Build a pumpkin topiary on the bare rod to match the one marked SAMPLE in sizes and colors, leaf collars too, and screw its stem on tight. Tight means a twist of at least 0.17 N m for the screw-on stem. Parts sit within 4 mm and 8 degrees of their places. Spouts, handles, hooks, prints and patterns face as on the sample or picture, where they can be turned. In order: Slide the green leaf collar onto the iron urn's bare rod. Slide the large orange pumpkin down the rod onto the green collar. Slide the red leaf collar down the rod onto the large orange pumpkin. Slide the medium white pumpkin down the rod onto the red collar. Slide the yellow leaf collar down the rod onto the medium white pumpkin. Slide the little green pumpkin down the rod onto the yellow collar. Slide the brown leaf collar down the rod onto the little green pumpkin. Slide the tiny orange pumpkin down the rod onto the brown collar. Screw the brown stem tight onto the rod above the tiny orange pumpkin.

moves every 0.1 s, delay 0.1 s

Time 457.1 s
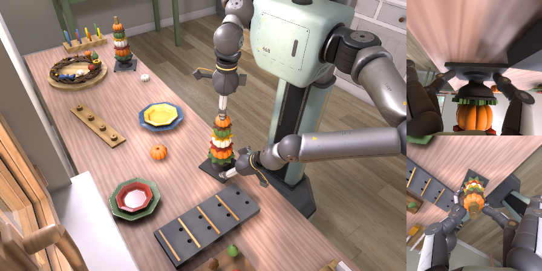C543 R514645430500600500506500600029t500476645i523601631m500523647r477602629e509540505 L522703423456576548426500432072t500546645i523398629m500456646r477397629e622619372

R499500501501446500500e500501499
R499500501501445500500e500500499
R499500501500445500500e499501499
R499500501500445499500e501500500
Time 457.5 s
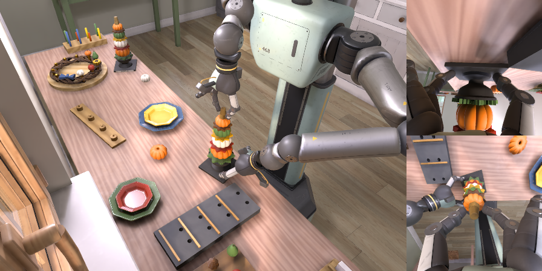C543 R514645430499600500432499573029t500476645i523601631m500523647r477602629e509541505 L522703423456576548426500432072t500546645i523398629m500456646r477397629e622619372

R499500501501446499500e502500500
R500500501501445500500e500501499
R500500500501445500500 Lt500501501
R499500500500444500500
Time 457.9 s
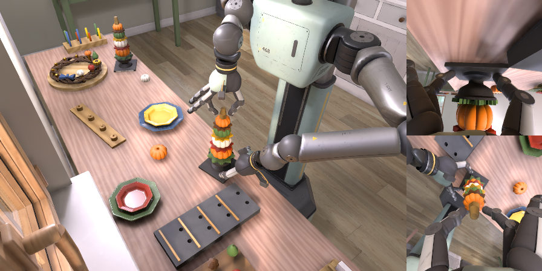C543 R514645430500600500400500500029t500476645i523601631m500523647r477602629e509541505 L522703423456576548426500432072t500546645i523398629m500456646r477397629e622619372

R499499501500449500500
R499499502500468500500
R499500501
hold
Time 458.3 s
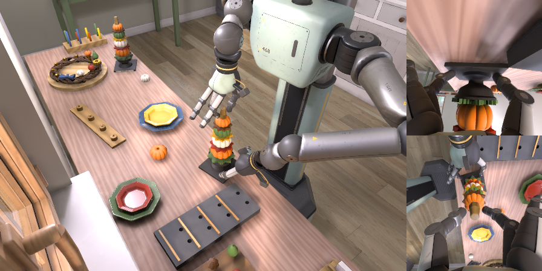C543 R514645430499600500423499436029t500476645i523601631m500523647r477602629e514538506 L522703423455576548427499432072t500545645i523398629m500456647r477397629e622619372

hold
R499500501500500500500 Lm500503501
hold
Rt500503500i500502498m500496500 Lt500502500
R500501500t500505500m500495500
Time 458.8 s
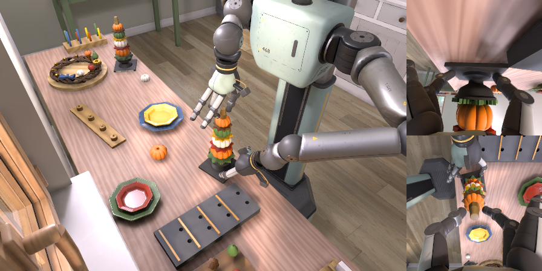C543 R514645430499600500424499435029t500476645i523601631m500523647r477602629e514538506 L522703423455576548427499432072t500545645i523398629m500456646r477397629e622619372

R500502500m500495500
R499503500t500505500i500502498m500495500
Rt500505500m500495500
R499500501t500506498i500502498m500491497r500499501
